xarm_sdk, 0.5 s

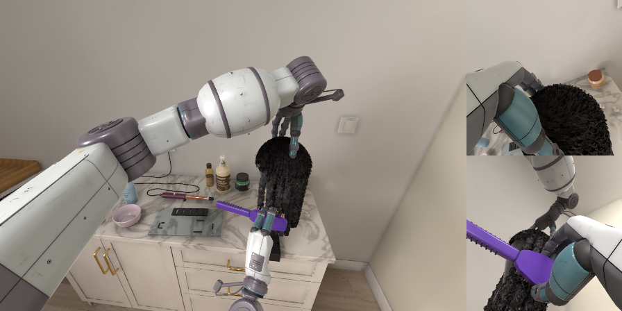R 616 -52 265, 95 -29 -8, 6 -6 100, 53, tips 21 19 153, 29 92 155, 6 93 155. L 788 -110 461, 1 -1 -100, -98 -20 -1, 119, tips 22 12 151, 30 -129 154, 6 -131 155. Base. Head 6 29. Camera 150 8 751, 87 9 -48, 10 -100 0
right.set_servo_cartesian([616.4, -52.5, 265.3, 94.4, -2.0, 72.7])
right.set_gripper_position(378)
right.move_thumb(20.8, 18.9, 153.3)
right.move_index(29.5, 91.9, 154.6)
right.move_middle(5.9, 92.5, 155.3)
left.set_servo_cartesian([788.1, -109.7, 461.1, -179.3, -0.7, -78.6])
left.set_gripper_position(850)
left.move_thumb(22.1, 12.3, 150.9)
left.move_index(30.1, -129.1, 153.7)
left.move_middle(5.9, -130.6, 154.6)
base.move(0.0, 0.0, 0.0)
head.move(5.6, 28.5)

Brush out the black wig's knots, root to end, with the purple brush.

right.set_servo_cartesian([624.7, -48.5, 381.8, 89.4, -1.9, 71.0])
right.set_gripper_position(274)
right.move_thumb(26.0, 71.8, 136.4)
right.move_index(29.1, 57.2, 143.7)
right.move_middle(6.7, 71.8, 148.8)
left.set_servo_cartesian([785.3, -107.1, 448.9, -180.4, -0.2, -78.1])
left.set_gripper_position(760)
left.move_thumb(19.2, 8.4, 151.6)
left.move_index(26.6, -112.8, 157.5)
left.move_middle(5.1, -123.4, 156.1)
